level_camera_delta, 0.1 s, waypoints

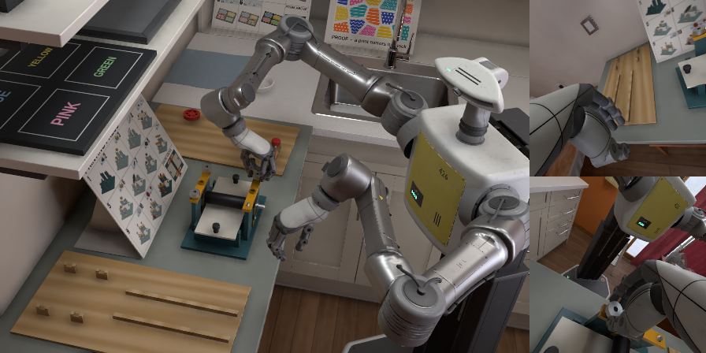R 43 1089 1461, 0 100 1, 96 0 -29, 19, tips 16 33 134, 26 69 135, 7 67 134, -11 44 66. L 119 1052 1135, 0 100 1, 96 0 29, 30, tips 15 -28 134, 25 -74 135, 7 -73 135, -11 -74 131. Base. Camera 1235, 4 60 80, 100 -6 0

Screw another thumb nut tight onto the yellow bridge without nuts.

R500500502499560501485t501518494i498489497m499496499r500501497 L500500500500500500501t500500500i499499500m500501500r500500500 B500500500
